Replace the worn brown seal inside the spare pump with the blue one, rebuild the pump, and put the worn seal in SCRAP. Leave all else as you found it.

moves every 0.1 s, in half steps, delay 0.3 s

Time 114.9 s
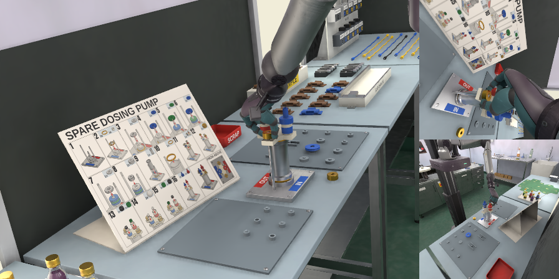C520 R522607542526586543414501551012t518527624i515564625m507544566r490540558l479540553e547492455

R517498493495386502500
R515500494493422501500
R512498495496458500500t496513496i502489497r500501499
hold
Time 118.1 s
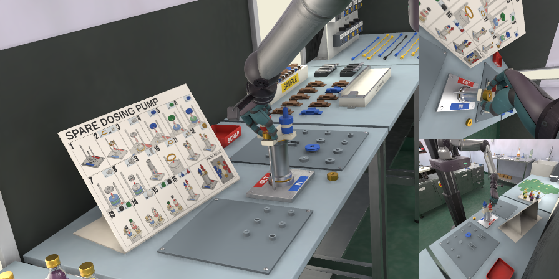C520 R521607542544587521456501590013t515527625i515567626m507543573r490540564l479539558e554511446

R506496501501508498500t501512497i501488497r500500497l501500497
R506496497500472500500t501508498i501492498m500500497r500500497l501501497
R508498493500430500500t500507499i501493498m500500497r500500497l501501498
R510498490500396500500t500508498i501491497m500500497r500500497l500500498e541456438
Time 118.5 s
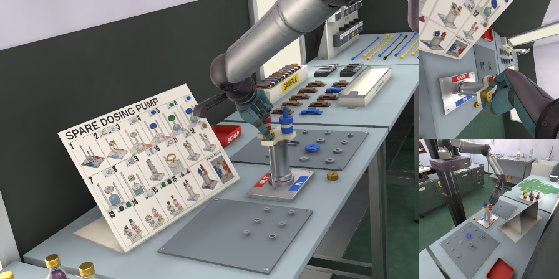C520 R521607542549587506488500599012t515528624i515565626m507544572r490540564l479540557e550516452

R512496491500382500500t499509498i501490497m500500497r500500497l500500498e521426461
R515496494503382499500t500511497i502488497m500500497r500500497l500500498
R515496497503384499500t500513496i502486496m500500497l500501498
R514496499504382500500t500514496i502486496m500500497r500501498l500501498
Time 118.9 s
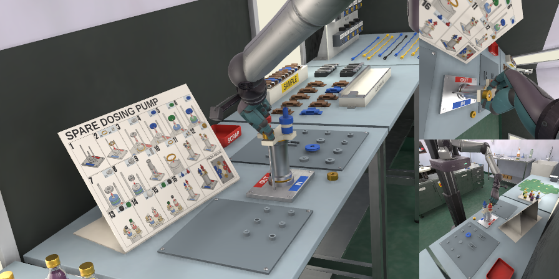C520 R521607542542587526446501584012t516528624i515566625m507544568r490540560l479540555e554509445

R514496499502380501500m500500497r500501498l500501498
R513496498499370502500t498514496m500501498
R514498496496358503500t497514496r499501499l500501499e442516628
R515498493495374502500e459548596
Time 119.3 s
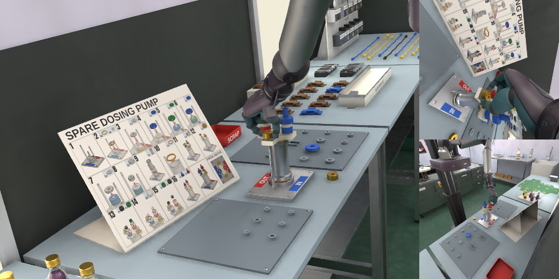C520 R522606543523586546410501543012t518527624i516564625m507544565r490541558l478541552e548494452

R516500491493408501500e473546565
R515500494493446501500t496516496i501489497r500501499
R509500496496472500500
hold
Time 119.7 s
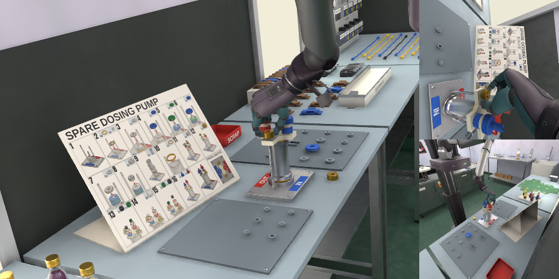C520 R522606542485586549405501469012t516527624i515564625m507545563r490542556l478542551e538494474

Rt502513497i503486496m500500499
hold
R504498500
Rt503511497i501488496
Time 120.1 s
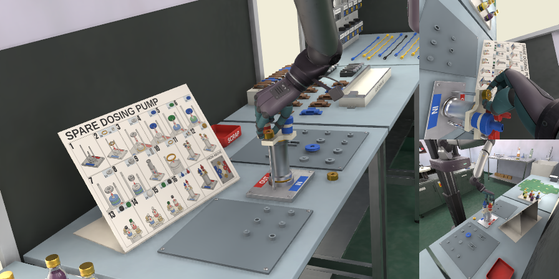C520 R523606542479587545409500458012t513528624i515565625m507545563r490543556l478542551e537496477

R504494500
R504490500i501489497
R503490499t502513497i502487497
R503492499i502486496
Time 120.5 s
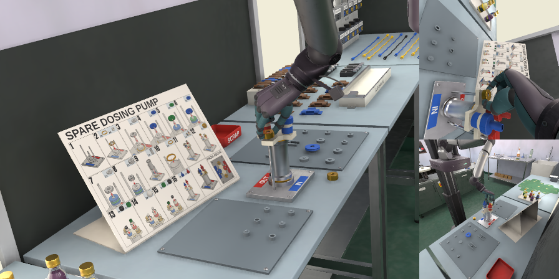C520 R523606542479587545410500457012t514528624i515565625m507545562r490543556l478542551e537496477

hold
Ri502487496
Rt502511497i502489497
Rt502510497i502490497
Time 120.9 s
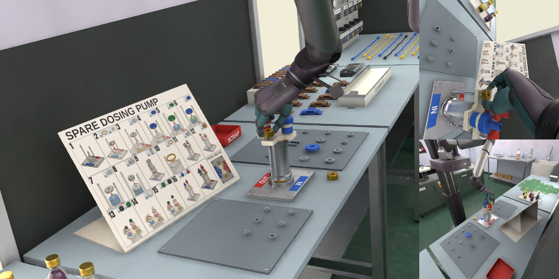C520 R523605542479587545409500457012t515528624i515565626m507545562r490543556l478542551e537495477

Ri501490497
hold
R503492499t502513496i502487496
R503484499t501514496i502486496
